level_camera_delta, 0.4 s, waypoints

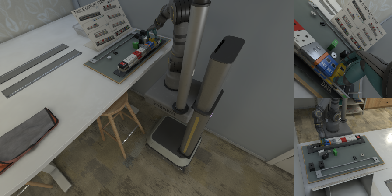R 4 530 999, 0 100 -1, -81 1 59, 40, tips 12 12 104, 17 64 105, 4 65 105. Base. Camera 1607, -5 77 64, 100 6 0

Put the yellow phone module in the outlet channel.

R500516499500500500484t504537487i499476493m500486496
